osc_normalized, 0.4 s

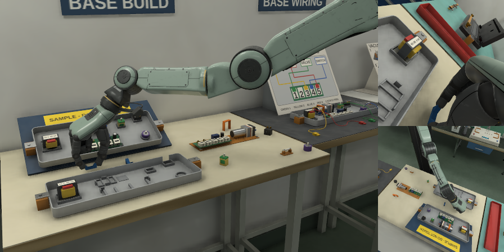R 795 339 38, 15 -1 -99, 42 91 5, 15, tips 19 30 148, 21 76 150, 8 53 81, -13 48 72. Base. Camera 45 917 439, 54 -78 -31, -83 -56 -2

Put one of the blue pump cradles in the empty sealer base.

[-0.091, 0.001, 0.149, 0.055, -0.030, -0.396, 1.00, 0.000, 0.000, 0.000, 0.000, 0.000, 0.000, 0.001, 0.006, -0.025, 0.000, 0.008, -0.021, 0.000, 0.000, 0.000]
